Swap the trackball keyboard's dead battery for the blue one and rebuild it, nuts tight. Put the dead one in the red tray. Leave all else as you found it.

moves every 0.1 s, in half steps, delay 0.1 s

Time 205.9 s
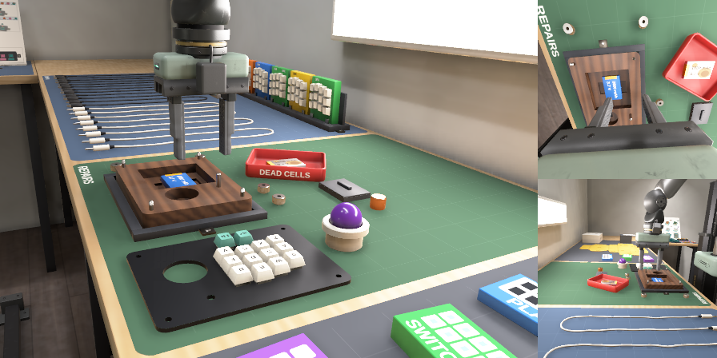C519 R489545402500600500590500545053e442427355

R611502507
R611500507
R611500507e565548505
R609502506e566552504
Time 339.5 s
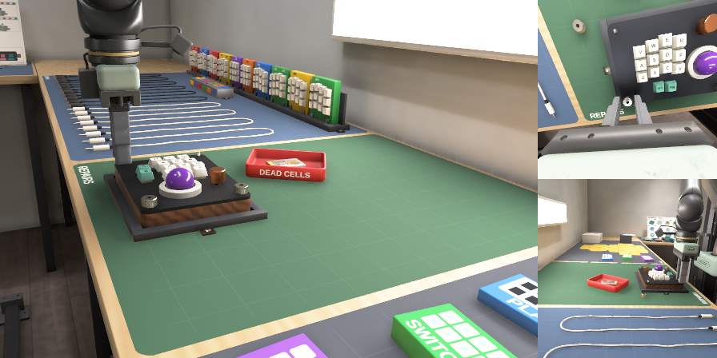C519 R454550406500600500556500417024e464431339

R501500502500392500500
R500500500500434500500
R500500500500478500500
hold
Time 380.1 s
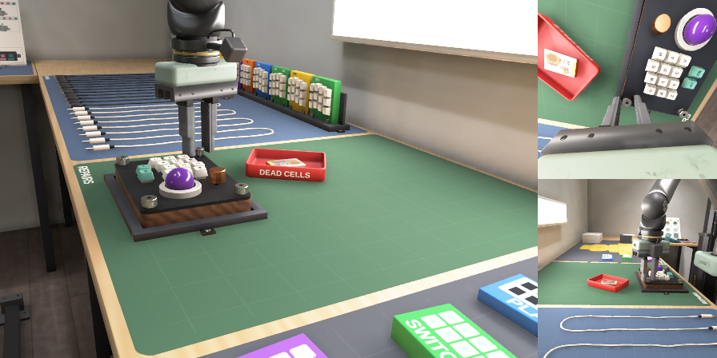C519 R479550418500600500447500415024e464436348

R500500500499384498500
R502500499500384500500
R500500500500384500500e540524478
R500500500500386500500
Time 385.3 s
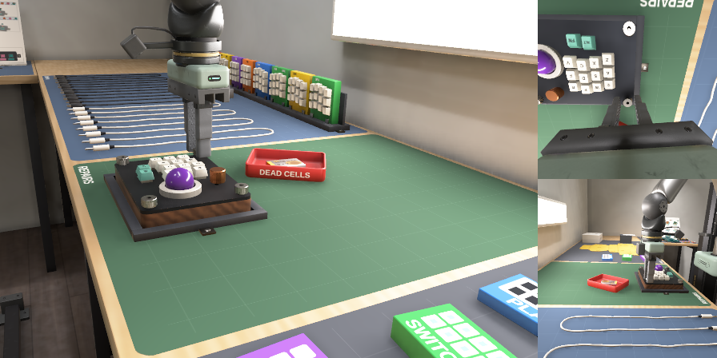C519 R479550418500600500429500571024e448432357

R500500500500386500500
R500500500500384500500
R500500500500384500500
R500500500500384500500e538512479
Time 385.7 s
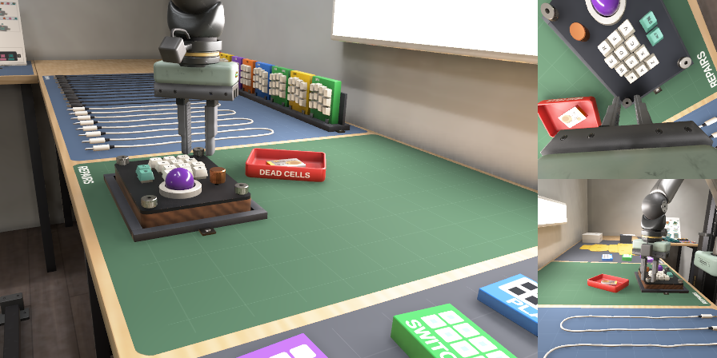C519 R479550418500600500401500489024e456433353

R500500500500384500500
R500500500500384500500
R500500500500384500500
R500500500500386500500e538518479
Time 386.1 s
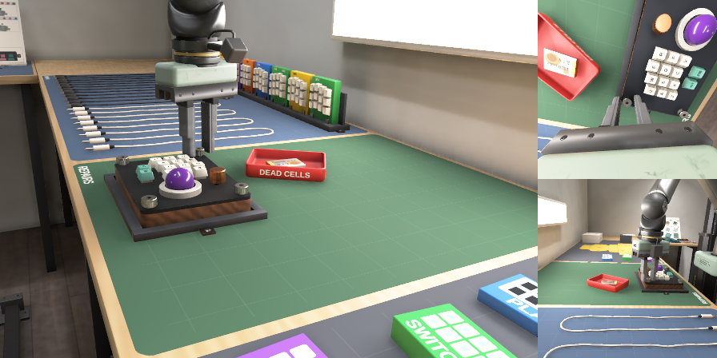C519 R479550418500600500447500415024e464436348

R500500500500386500500
R500500500500384500500
R500500500500384500500
R500500500500384500500
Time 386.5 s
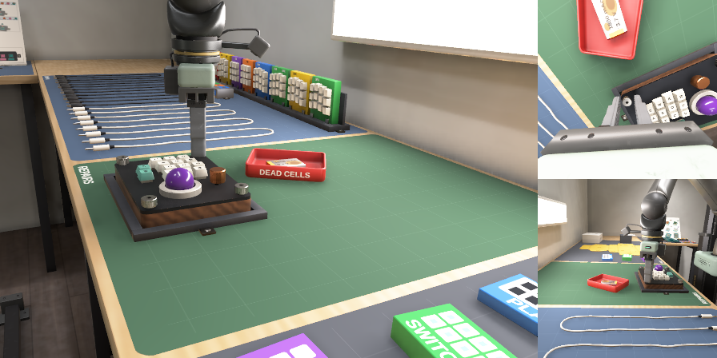C519 R478550418500600500533500406024e472440344

R501500502502392499500e535526481
R500502500500434500500
R500500500500478500500
hold
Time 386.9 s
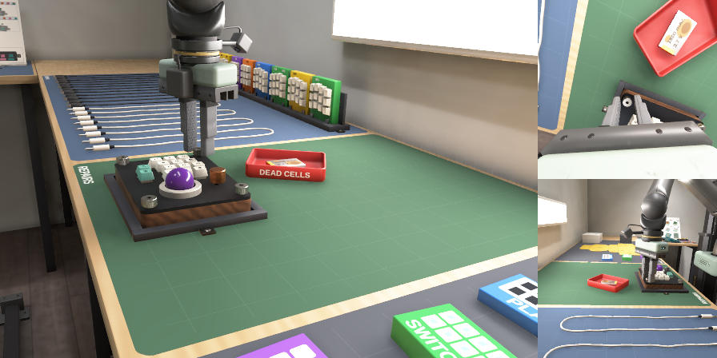C519 R479550418500600500583500444024e476444341

R500500500
R500502500500510500476
R500500500500550500500
R499500498500594500500
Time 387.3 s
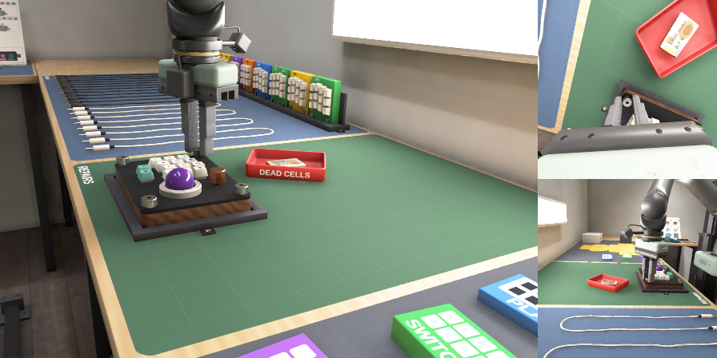C519 R479550418500600500578500437015e475443342

R499500498500614500500
R499500498500616500500
R499500498500616500500e469482518
R499500498501616502500
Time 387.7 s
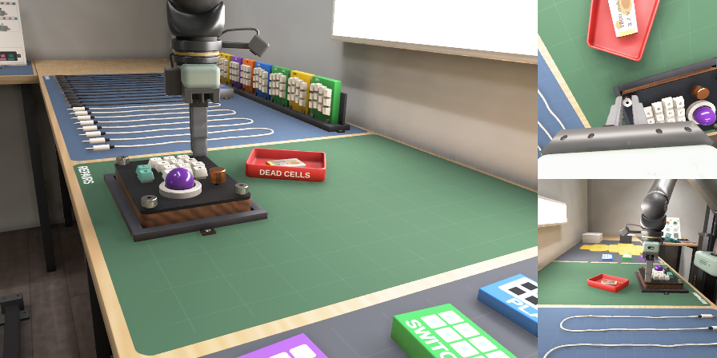C519 R479550418500600500503500400015e467438346

R499500498501616502500
R499500498500616500500
R500500500500616500500
R500502500500616500500
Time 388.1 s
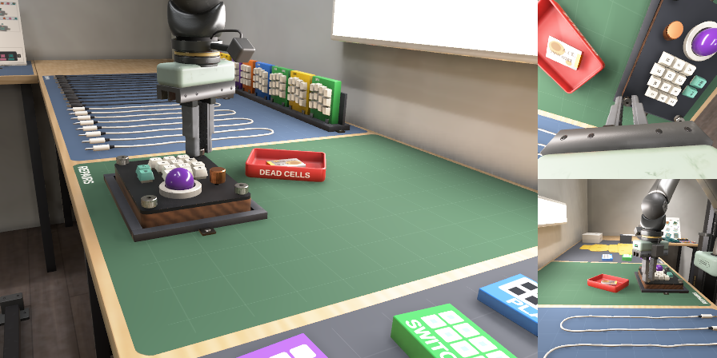C519 R479550418500600500424500436015e459434351

R500502500500616500500
R500502500500616500500e470494519
R500502500500616500500
R500502500500616500500
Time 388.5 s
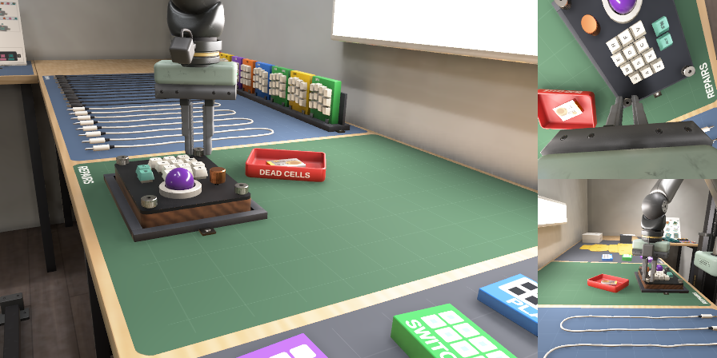C519 R479550418500600500402500520015e451432355

R500502500500616500500
R500502500500616500500
R500502500500614500500
R499502498500616500500e473500517
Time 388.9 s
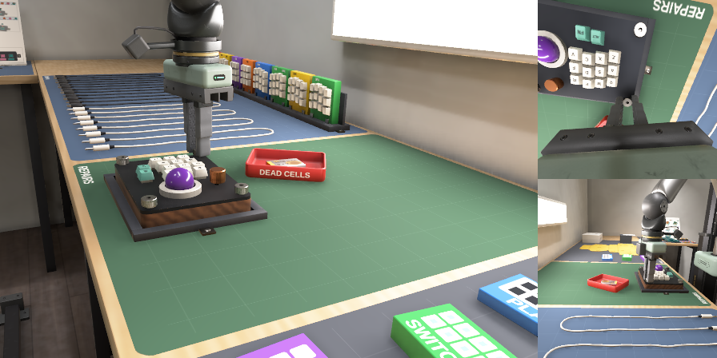C519 R479550418500600500454500589015e443431360

R501502497500616500500
R501502497500616500500
R501502497500616500500
R501502497500616500500
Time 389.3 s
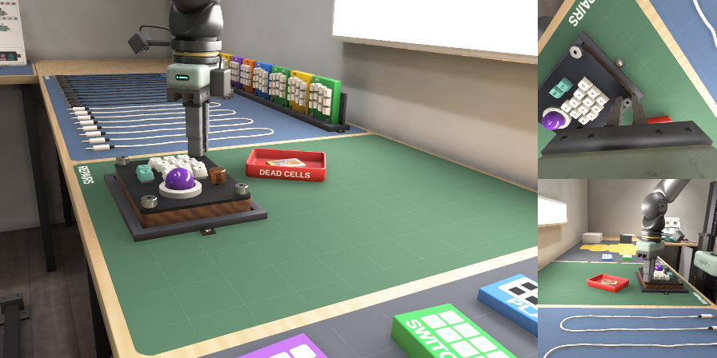C519 R479550419500600500541500591015e436432365

R501502497500616500500
R500502496500616500500
R500502496499616498500e470510519
R500502496497608499500
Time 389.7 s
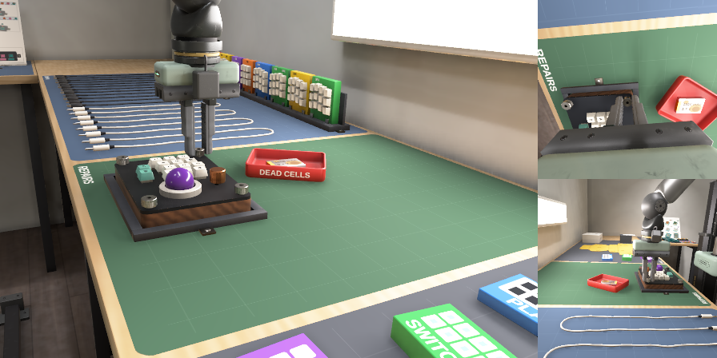C519 R479550419500600501597500524015e429434369

R500502496498566501500
R500502496498522501500
hold
hold
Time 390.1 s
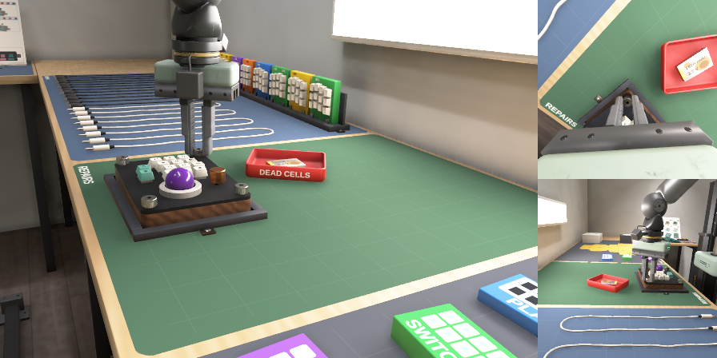C519 R479550419500600501599500483015e426435371

R500500500500500500500
hold
hold
hold
R501502497498448501510
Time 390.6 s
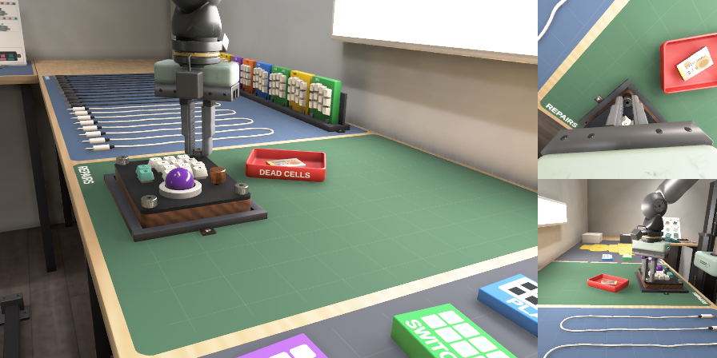C519 R479550419500600501599500483015e426435371

R500502496498398501509
R501500497500384500500
R498500501500384500500
R498500501500384500500
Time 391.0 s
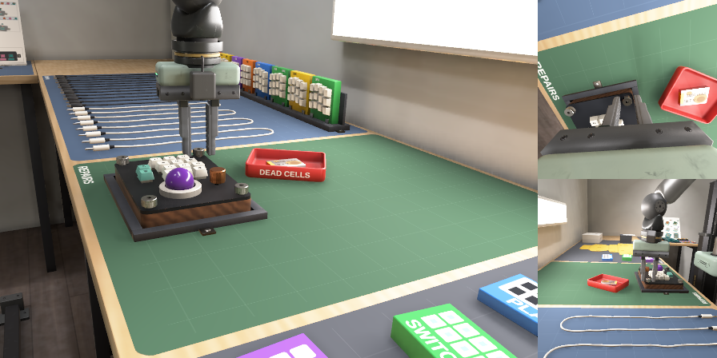C519 R479550418500600500585500552024e433433367

R500500500500382500500
R500500500500384500500e539494476
R500500500500384500500
R502500499501384502500
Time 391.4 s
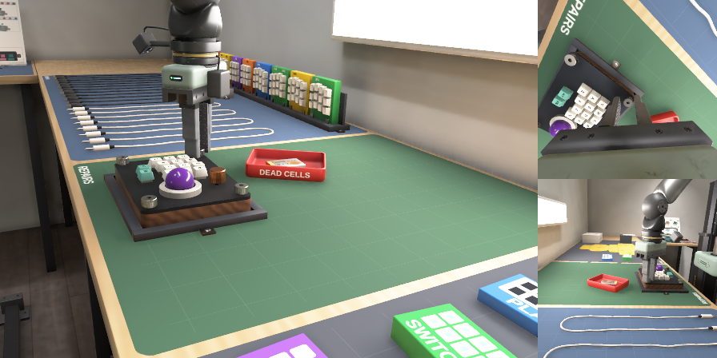C519 R479550418500600500512500599024e441432362

R498500501500384500500
R501500502500384500500
R500500500498384501500
R502500499498384501500
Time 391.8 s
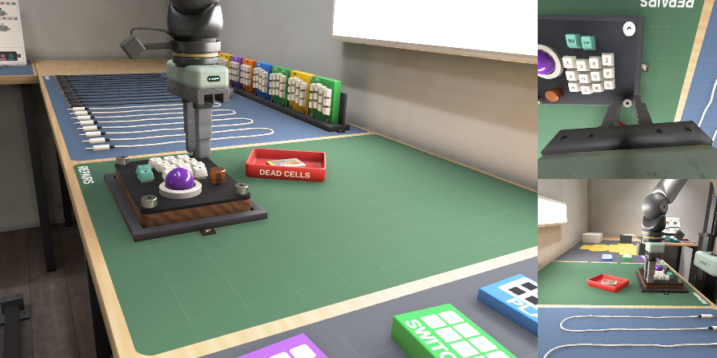C519 R479550418500600500429500571024e448432357

R500500500500384500500e537506477
R500500500500386500500
R500500500500386500500
R498500501500384500500
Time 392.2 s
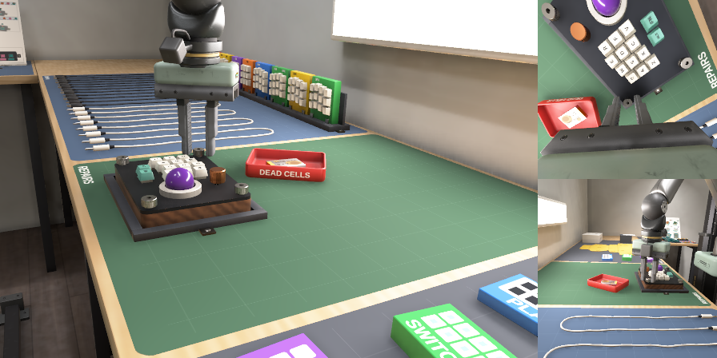C519 R479550418500600500401500489024e456433353

R500500500500384500500
R500500500500384500500e540514478
R500500500500384500500
R500500500500384500500
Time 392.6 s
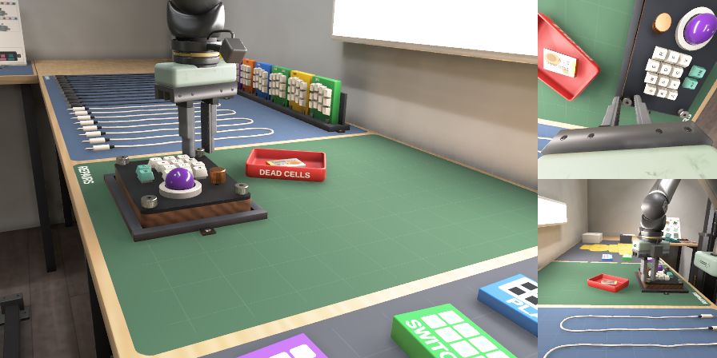C519 R479550418500600500447500415024e464436348

R500500500500384500500
R500500500500386500500
R500500500500384500500e538524479
R500500500500384500500
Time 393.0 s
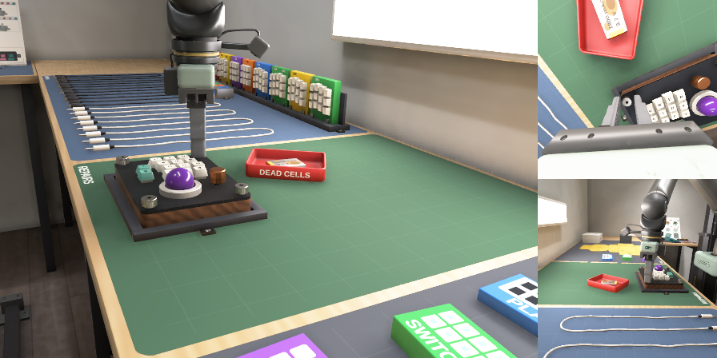C519 R478550418500600500533500406024e472441344

R503500501500394500500
R500500500500434500500
hold
R500500500500498500500
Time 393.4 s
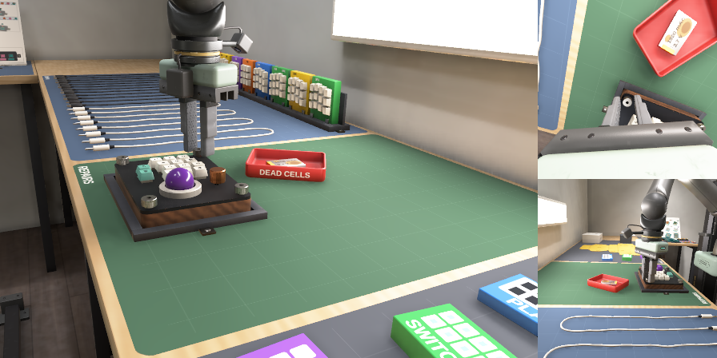C519 R479550418500600500583500444024e476444341

hold
R500502500500508500476
R499502498500550500500
R499500498500594500500e476482514
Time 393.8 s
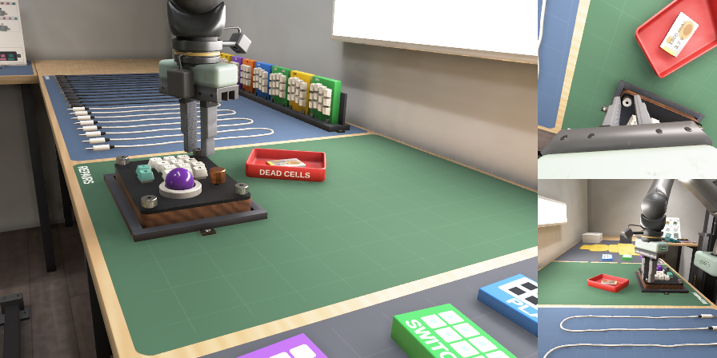C519 R479550418500600500578500437015e475443342

R499500498500614500500
R499500498500618500500
R499502498500618500500
R499502498500616500500
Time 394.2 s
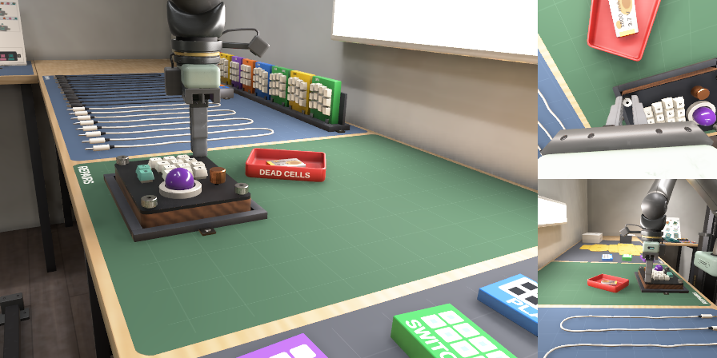C519 R479550418500600500503500400015e467438346

R499502498500616500500
R499502498500616500500e469486518
R500502500500616500500
R500502500500616500500
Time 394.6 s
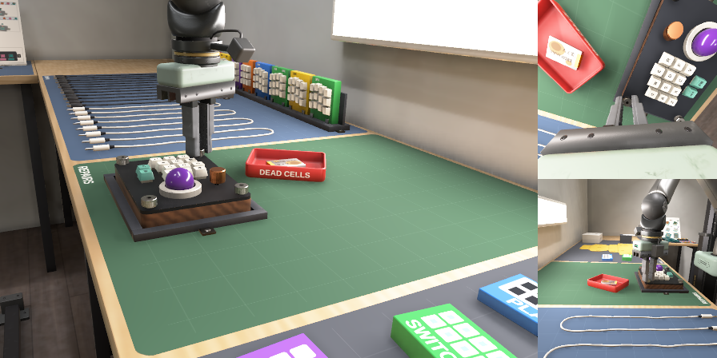C519 R479550418500600500424500435015e459434351

R500502500500616500500
R500502500500616500500
R500502500500616500500
R500502500500616500500
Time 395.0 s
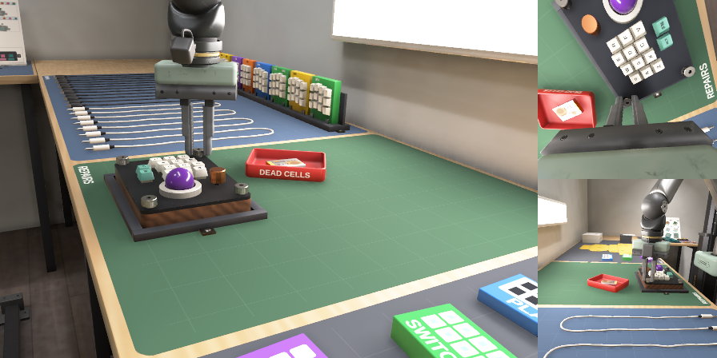C519 R479550418500600500402500519015e451432356

R500502500500616500500e471498518
R500502500500616500500
R500502500500616500500
R502502499500616500500
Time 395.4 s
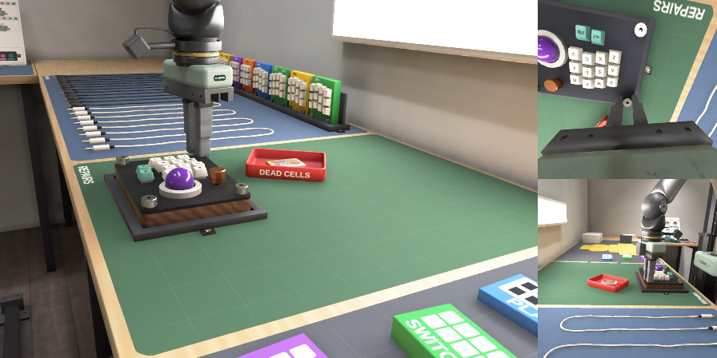C519 R478550418500600500454500589015e444432360

R501502497500616500500
R501502497500616500500
R501502497500616500500e470504519
R501502497499616498500
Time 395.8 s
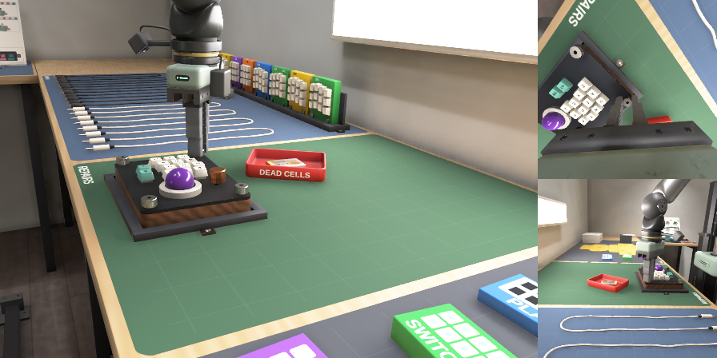C519 R479550419500600500541500591015e436432365

R501504497499616498500
R500504496500616500500
R500504496500616500500e470510519
R500504496497608499500
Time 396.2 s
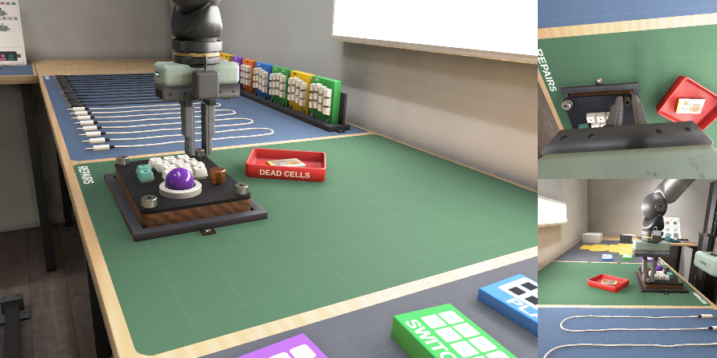C519 R479550419500600501597500525015e429434369

R500504496497566499500
R500504496498522501500
hold
hold
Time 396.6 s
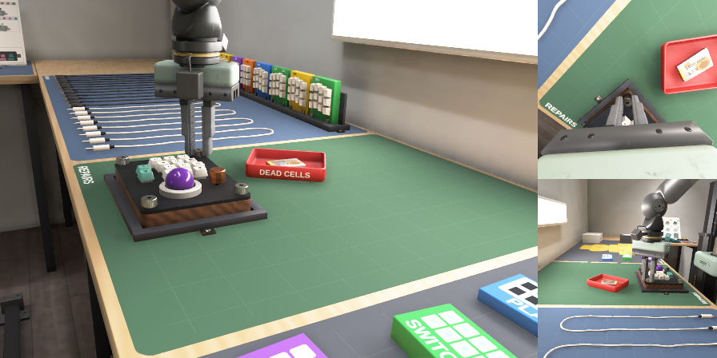C519 R479550419500600501599500483015e426435371

R500500500500500500500
hold
hold
hold
R501502497498448501510
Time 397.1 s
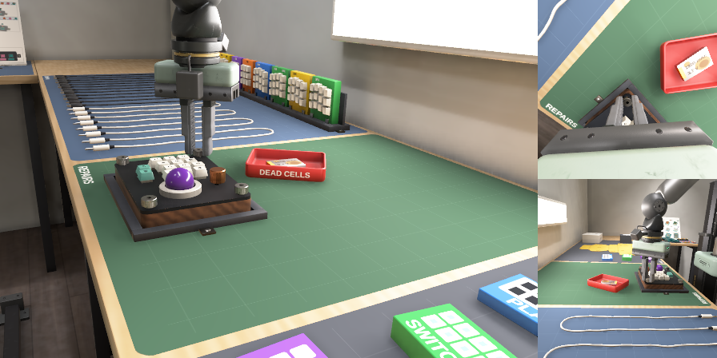C519 R479550419500600501599500483015e426435371

R500502496498398501509
R501502497500384500500
R498500501500384500500
R498500501500384500500
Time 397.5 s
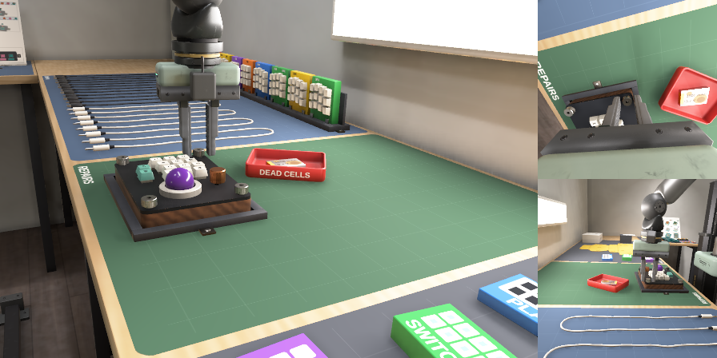C519 R479551418500600500585500553024e433433367

R500500500500384500500
R500500500500384500500e539494476
R500500500500384500500
R502500499500384500500
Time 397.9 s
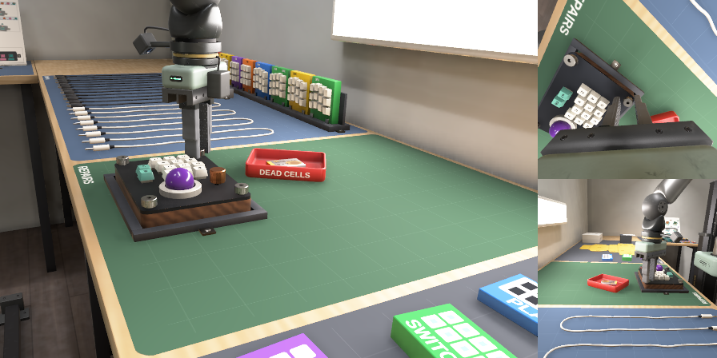C519 R479551418500600500512500599024e440432362

R500500500500384500500
R500500500498384501500
R500500500498384501500
R501500502500386500500
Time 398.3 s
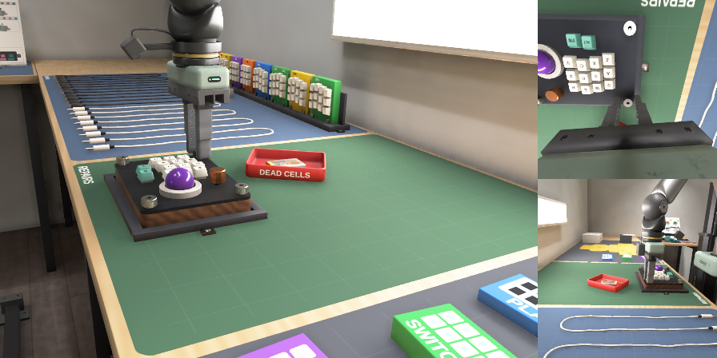C519 R479551418500600500429500571024e448432358

R500500500500384500500e539506476
R497500499500384500500
R500500500500384500500
R500500500498384501500
